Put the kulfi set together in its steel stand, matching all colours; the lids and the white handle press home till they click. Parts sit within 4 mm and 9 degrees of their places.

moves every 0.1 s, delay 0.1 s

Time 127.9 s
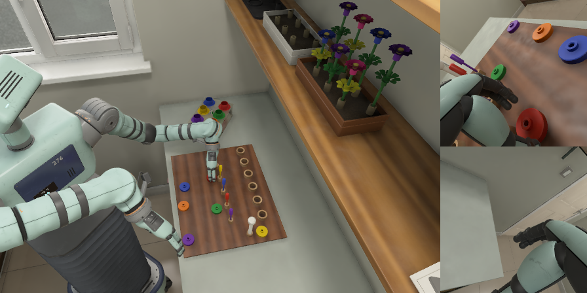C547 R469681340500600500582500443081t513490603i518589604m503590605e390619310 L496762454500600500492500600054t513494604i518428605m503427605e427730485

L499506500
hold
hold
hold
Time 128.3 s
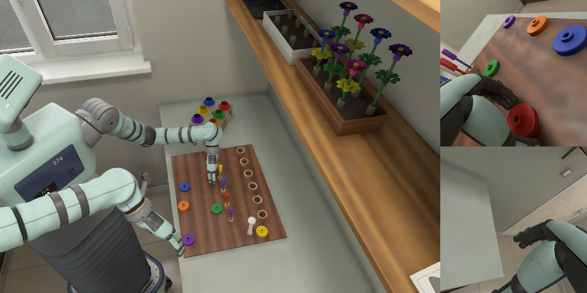C547 R469681340500600500582500443081t513490603i518589604m503590605e390619310 L496766454500600500492500600054t513494604i518428605m503427605e426732483

Lt500494500i500506500m500506500
L499499499t500488500i500512500m500511500
Li500512500m500512500
Lt500497500i500502500m500501500
Lt500492499i500503499m500499499
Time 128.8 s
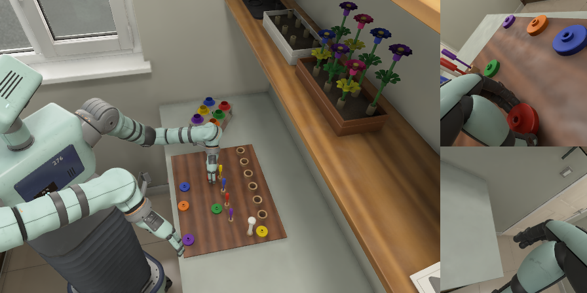C547 R469681340500600500582500443081t513490603i518589604m503590605e390619310 L496766454500600500492500600040t513487605i518435605m503435605e426732483

L499496500t501486498i500505499m500500499
L499485500i500507499m500503499e502497503
L498471500t501487498i500510499m500506499e504492510
L498458500e508484519
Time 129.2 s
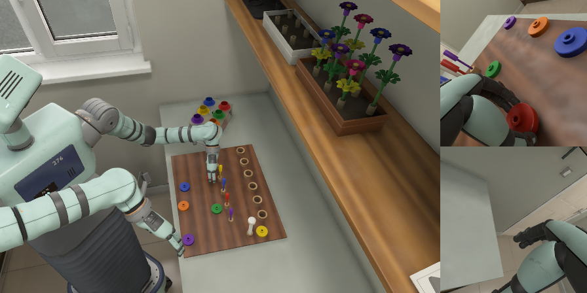C547 R469681340500600500582500443081t513490603i518589604m503590605e390619310 L496764454500600500492500600039t513485604i518435605m503433605e427731484

L499449501t501487498e511478524
L500446505500497500500e511474525
L501447512500494500500e509472525
L502453524499489500500e503474525
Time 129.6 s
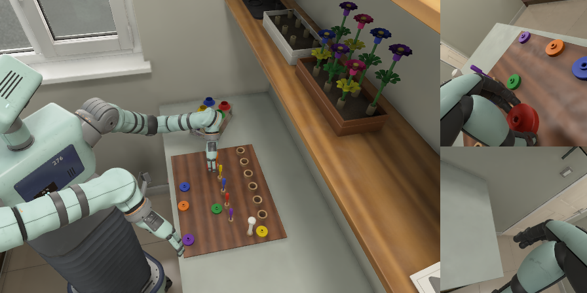C547 R469681340500600500582500443081t513490603i518589604m503590605e390619310 L497744455500600501490499600038t513486605i518435605m503434605e430722493

L504461534499485500500e497478522
L505471540499483500500e494482518
L505478543500481500500e492486514
L505484542500481500500e492491510
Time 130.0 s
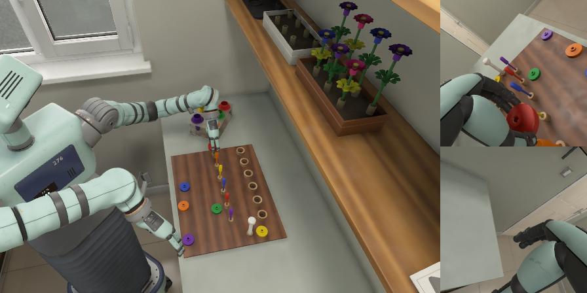C547 R469681340500600500582500443081t513490603i518589604m503590605e390619310 L499727468500600500470500595038t513486605i518435605m503435605e430712503

L505488542500481500500e493493508
L506491542501481500500e494494506
L506491542501481500500e496494505
L505491542501481500500e497495504
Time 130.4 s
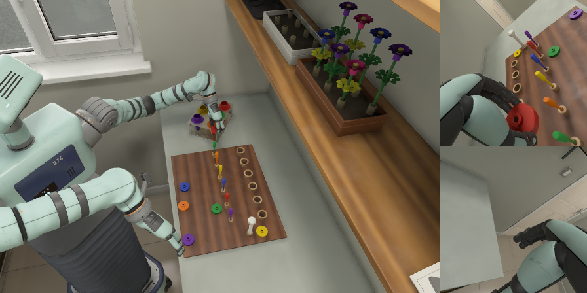C547 R469681340500600500582500443081t513490603i518589604m503590605e390619310 L502722487500600499444500583038t513486605i518435605m503435605e426709507

L505493542501481500500
L505494543501481500500
L505494543501481500500
L505494542501481499500
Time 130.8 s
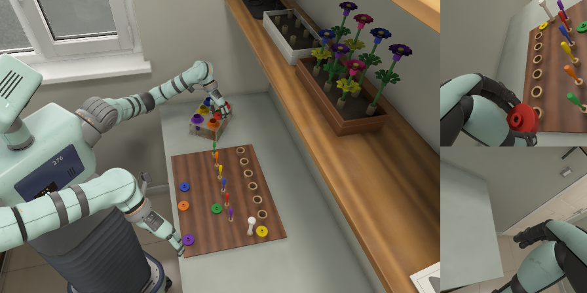C547 R469681340500600500582500443081t513490603i518589604m503590605e390619310 L505719505500600499423500564038t513486605i518435605m503435605e425706509

L505494542501481499500e506495501
L505495542501481500500e509494500
L506496542501481500500
L506498542501481500500
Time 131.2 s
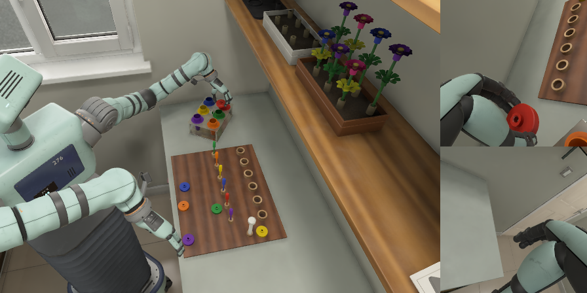C547 R469681340500600500582500443081t513490603i518589604m503590605e390619310 L508717524500600499408500539038t513486605i518435605m503435605e427703510

L505501543501481500500
L505507542501481500500
L505514541502481500500
L504526535502484500500
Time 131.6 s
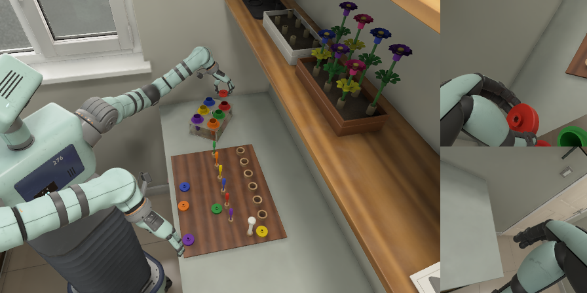C547 R469681340500600500582500443081t513490603i518589604m503590605e390619310 L512718543500600498401500512038t513486605i518435605m503435605e432697511

L502536527502488500500
L500535516501492500500
L499528506
L499516500
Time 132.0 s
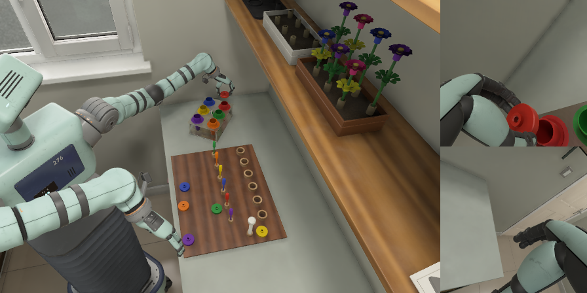C547 R469681340500600500582500443081t513490603i518589604m503590605e390619310 L514732555500600499400499493038t513486605i518436605m503435605e436697509

hold
hold
hold
L498507500499500500500
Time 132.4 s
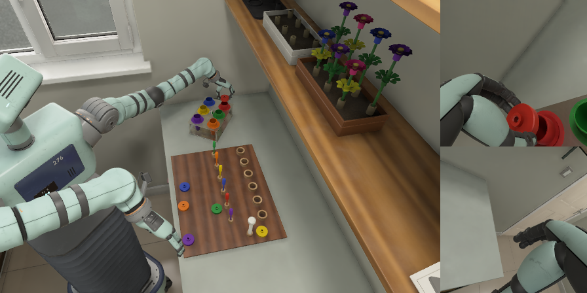C547 R469681340500600500582500443081t513490603i518589604m503590605e389619310 L514736555500600499400500492038t513486605i518436605m503435605e436698508

L498515500497500501500
L498514499497500501500
L498509499
L498507499
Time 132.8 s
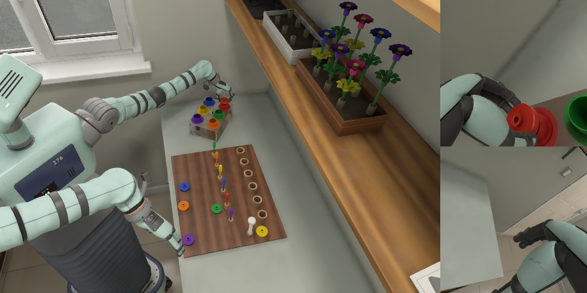C547 R469681340500600500582500443081t513490603i518589604m503590605e390619310 L514741555499600496400498493038t513486605i518436605m503435605e438698507

L498505499
Lt502486497i498510498m501504499
hold
hold
